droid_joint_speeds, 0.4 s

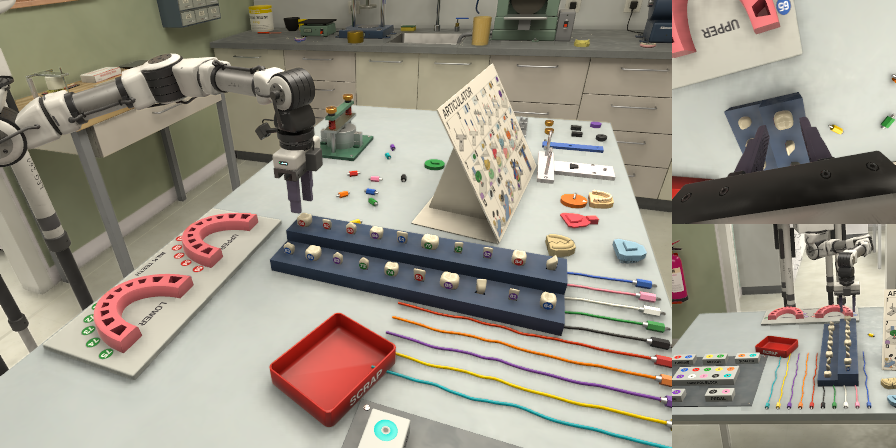R joints -34 101 93 68 -101 -92 -19, 867 -4 103, -1 1 -100, 26 97 1, 42. Torso joints 620. Base. Camera 1058 -791 531, -13 85 -52, 99 13 -5

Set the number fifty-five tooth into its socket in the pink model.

[0.01, -0.01, 0.00, -0.02, 0.01, 0.00, 0.01, 0.61, 0.000, 0.000, 0.000, 0.000]
